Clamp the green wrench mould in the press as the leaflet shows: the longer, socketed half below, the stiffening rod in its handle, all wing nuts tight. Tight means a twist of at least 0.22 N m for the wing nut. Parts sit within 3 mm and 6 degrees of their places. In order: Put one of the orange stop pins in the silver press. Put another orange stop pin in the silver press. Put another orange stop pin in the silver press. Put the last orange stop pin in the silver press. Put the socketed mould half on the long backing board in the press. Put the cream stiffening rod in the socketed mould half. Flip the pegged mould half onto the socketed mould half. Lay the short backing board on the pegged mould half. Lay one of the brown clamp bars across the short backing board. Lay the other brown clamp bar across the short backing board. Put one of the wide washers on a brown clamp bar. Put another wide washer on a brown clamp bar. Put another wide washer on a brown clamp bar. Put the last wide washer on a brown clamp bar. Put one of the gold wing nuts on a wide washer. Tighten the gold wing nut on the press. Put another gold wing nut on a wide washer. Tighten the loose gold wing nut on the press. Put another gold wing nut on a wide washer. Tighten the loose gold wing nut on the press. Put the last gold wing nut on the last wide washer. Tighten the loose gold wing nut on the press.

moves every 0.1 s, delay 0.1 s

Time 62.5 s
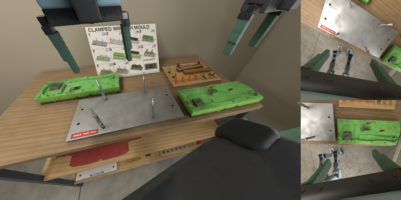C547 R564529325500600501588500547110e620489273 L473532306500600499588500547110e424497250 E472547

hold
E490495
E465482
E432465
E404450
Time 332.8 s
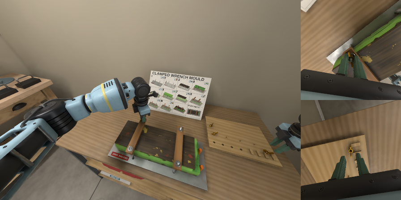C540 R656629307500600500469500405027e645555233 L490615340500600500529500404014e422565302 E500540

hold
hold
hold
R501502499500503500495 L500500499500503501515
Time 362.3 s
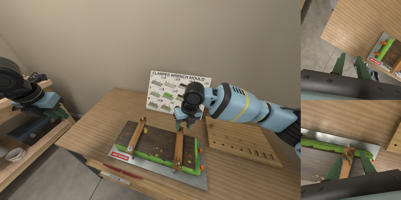C540 R542611326500600500599500515054e609562288 L409583318500598521600500499030e359551251 E500540

R506498514500495500500
R504499523500490500500
R510500519500489500500
R517500509500489500500
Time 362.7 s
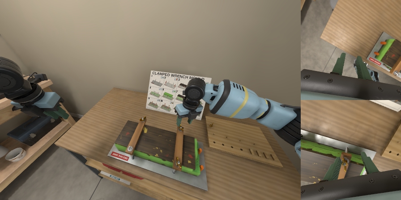C540 R545610332500600500597500525054e608561289 L409583318500598520600500499030e359551251 E500540

R520500495501488499500
R518500483501488499500
R508500477500488500500
R496500477499488500500e506497495
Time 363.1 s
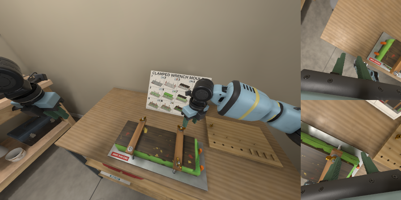C540 R552610329501600501591499541054e614561285 L409583318501598520600500499030e359551251 E500540

R484501487499488500500
R477501499499488500500
R475501511499488500500
R479500522500488500500
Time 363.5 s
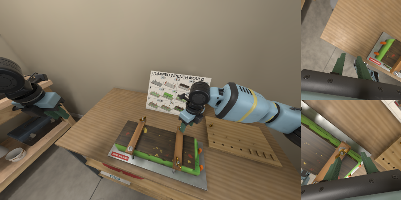C540 R545611326501600500582499557054e612561286 L409583318500598520600500499030e359551252 E500540

R488500527500488500500
R500500526500488500500
R512500516501488500500
R520500506501489500500
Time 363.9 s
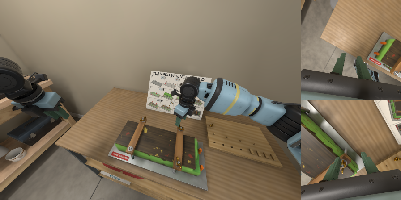C540 R542611336501600499569500572054e604561292 L409583318500598520600500499030e359551252 E500540

R523500494501489500500
R519500484500488500500
R508501479500488499500
R494501480500488500500
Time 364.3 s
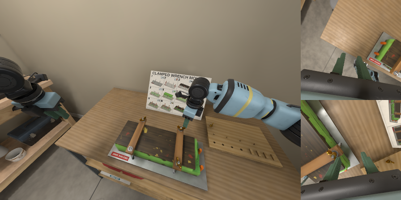C540 R549611331501600501554499584053e612560287 L409583318500598521600500499030e359551252 E500540

R480501488499488500500e492498507
R472501498499488500500
R471500509499488500500
R475500518500488500500
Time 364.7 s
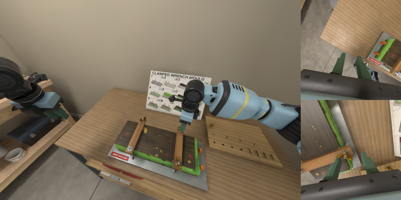C540 R541611329501600500540500592054e608560289 L409583318500598520600500499030e359551251 E500540

R488500522500488500500
R503500520500488500500
R516499514501489500500
R523500505501489500500
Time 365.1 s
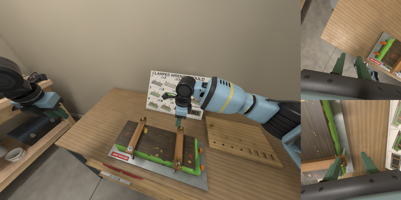C540 R538611337501600500522500598054e601560294 L409583318500598521600500499030e359551251 E500540

R523500494500488500500
R518501485500488500500
R504501480500488500500
R490501480499488499500
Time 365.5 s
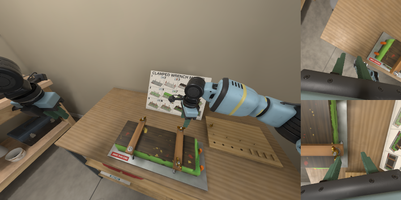C540 R546611334501600501505499600053e608559289 L409583318500598520600500499030e359551251 E500540

R477501485499488499500e489498507
R469500494500488500500
R470500504500488501500
R478500513500488500500
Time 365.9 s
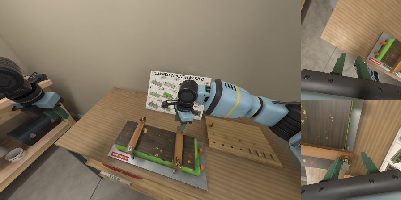C540 R536611329501600501486500599054e604559292 L409583318500598521600500499030e359551252 E500540

R493500519500489500500
R507500520500489500500
R518500515500488500500
R524500507500488500500
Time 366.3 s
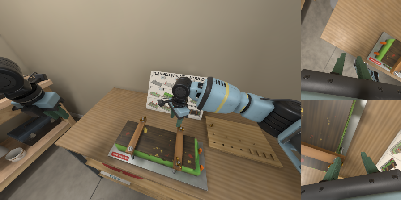C540 R535611336502600500468501595054e598559295 L409583318500598521600500499030e359551252 E500540

R522500495500489500500
R513500484500488500500
R499500479500488500500
R488501478500489500500
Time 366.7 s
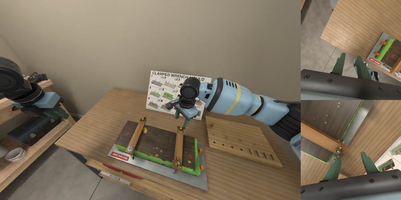C540 R541611333501600501452500588054e605559291 L409583318500598520600500499030e359551251 E500540

R492504480500493500500e502499499
R501507482499497500469
R505505491
hold
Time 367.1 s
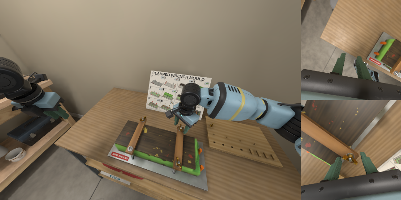C540 R540613325501600501444500583037e607559290 L409583318501598520600500499030e359551252 E500540

hold
hold
R500500499500500500477
hold
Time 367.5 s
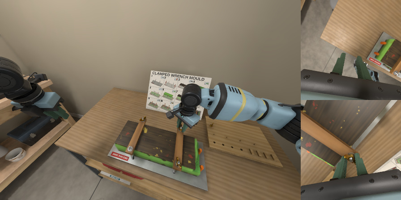C540 R540613326501600501444500583017e607559290 L409583318500598520600500499030e359551251 E500540

hold
hold
R500500499500504500500
R500500499500523500500
R500500499500543500500
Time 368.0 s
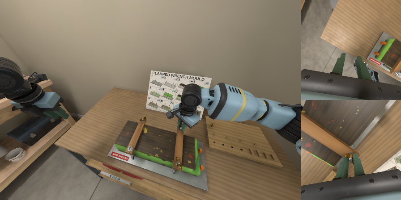C540 R540613326501600501446500584015e607559290 L409583318500598520600500499030e359551251 E500540

R500500499500552500500
R500500499501554500500e500502499
R500500498501555500500
R500500498500554500500
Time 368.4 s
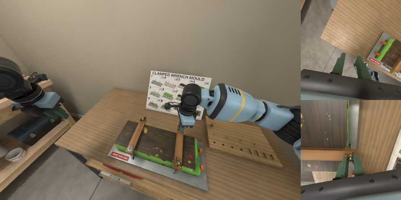C540 R540614326501600500515499599015e607561289 L409583318500598520600500499030e359551251 E500540

R500500498500554500500
R500500498501554500500e501502500
R500500498501554500500
R500500498500554500500
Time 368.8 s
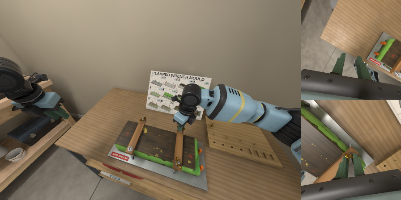C540 R540614326501600500582499557015e607563289 L409583318500598520600500499030e359551251 E500540

R499500498500554500500
R499500498501551500500e500503499
R499500498501532500500
R499500498500511501500
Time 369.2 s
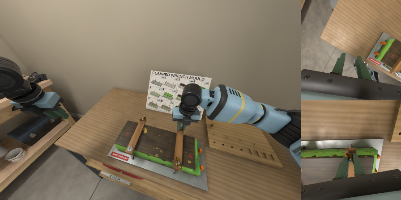C540 R540614326501600501597499476015e607564289 L409583318500598521600500499030e359551251 E500540

hold
hold
R499500498500523500500
R499500498500541500500
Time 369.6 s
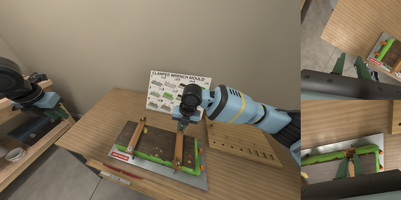C540 R540614326501600501596500472015e607565289 L409583318500598520600500499030e359551251 E500540

R499500498500530501500
R499500498500512501500
hold
hold
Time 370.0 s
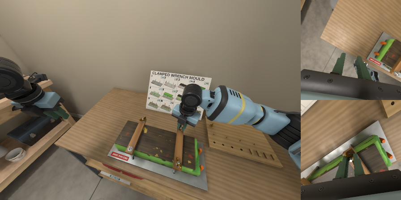C540 R540614326501600501578500438015e607566288 L409583318500598520600500499030e359551251 E500540

R499500498500520500500e500499500
R499500498500536500500
R499500498500527500500
R499500498500512501500
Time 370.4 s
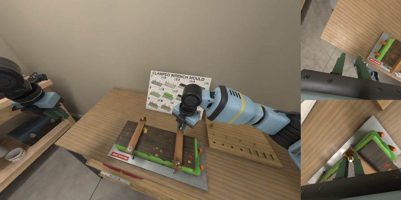C540 R540614326501600501560500420015e607566289 L409583318500598520600500499030e359551251 E500540

hold
hold
R499500498499502500515
hold
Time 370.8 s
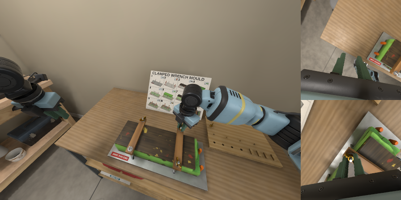C540 R540614326500600501553501415015e607567288 L409583318500598520600500499030e359551251 E500540

R499500499500502500500
hold
R500499501
R500492501
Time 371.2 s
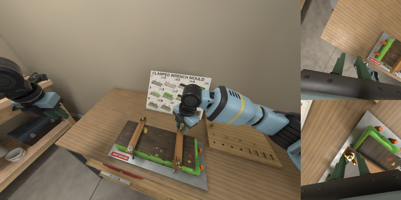C540 R540614325501600501551500414030e607567289 L409583318500598521600500499030e359551252 E500540

R500484500
R500475500
R502471501
R507478503
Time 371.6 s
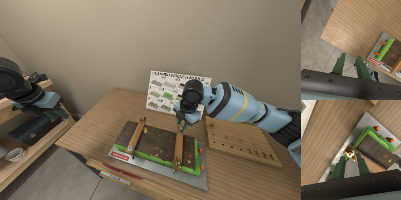C540 R540607325501600501551500414030e607564289 L409583318500598520600500499030e359551252 E500540

R515491506500499500500
R528506511500497500500
R540517516499496500500e522501484
R548523519499496500500
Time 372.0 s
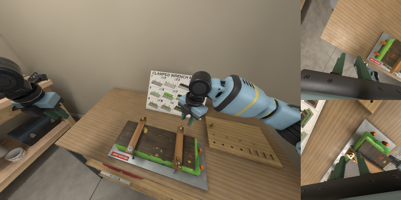C540 R547603328500600501553501415030e611562287 L409583318501598521600500499030e359551252 E500540

R552524521500495500500
R553525521500495500500
R553525520500495500500
R555525521500495500500
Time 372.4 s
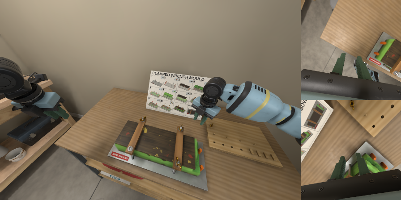C540 R569613337500600500559500419030e619564279 L409583318500598521600500499030e359551251 E500540

R553524521500495500500
R549523520501495500500e504501495
R543520517501495500500
R531514512
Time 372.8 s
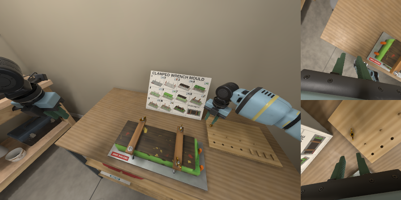C540 R592624346499600499565500424030e623566275 L409583318500598521600500499030e359551251 E500540

R518509507500498500500
R507503504
hold
hold
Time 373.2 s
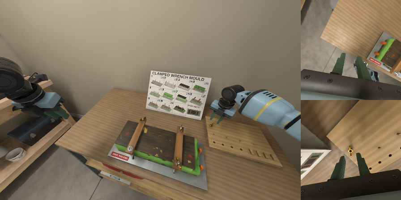C540 R602628349499600500568500426030e622567276 L409583318500598520600500499030e359551252 E500540

hold
R500504500500502500500
R500509500500504500500
R500516501500507499500
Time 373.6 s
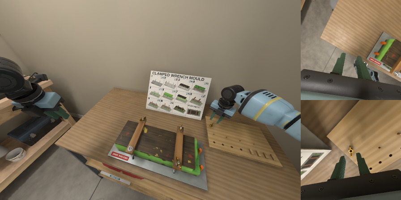C540 R602629350499600500567500426030e622567276 L409583318500598521600500499030e359551252 E500540

R500521501501509499500
R500522500500506499500
R501520500500503500500
R500516500
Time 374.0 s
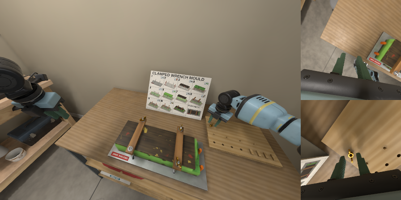C540 R602637350500600500559499419030e621571276 L409583318500598520600500499030e359551252 E500540

R500512500
R500506500
hold
hold
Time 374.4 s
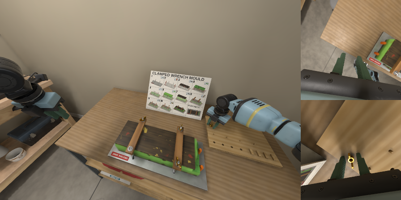C540 R602642350500600500558500419030e620573276 L409583318500598521600500499030e359551252 E500540

R500501500500500500470
hold
hold
hold
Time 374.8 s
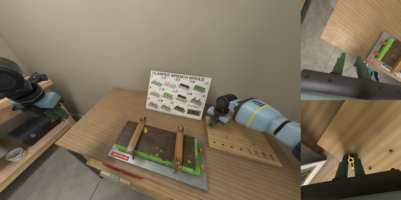C540 R602642350500600500558500419015e620573276 L409583318500598520600500499030e359551252 E500540

hold
hold
R501494500
R500486499
R496474499500498500500
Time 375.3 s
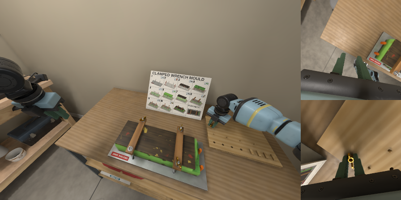C540 R602641350500600500558500419015e620573276 L409583318500598520600500499030e359551251 E500540

R491464497500496500500e507483500
R483455494500493500500
R476451491499489500500
R472448490499487500500
